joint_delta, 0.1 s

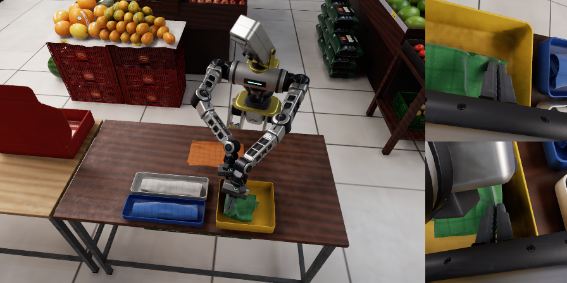R joints 94 1 -114 61 -108 46 -119, 641 35 47, 59 15 -79, 24 -97 -1, 4. L joints 85 -3 -103 23 -93 45 41, 732 61 47, 59 -10 -80, 10 -98 19, 2. Torso joints 338. Base. Camera 1373 216 1159, -65 -23 -72, -34 94 0

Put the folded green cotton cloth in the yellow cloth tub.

R493502490501485497514502 L485491505483502477490498 B500500500
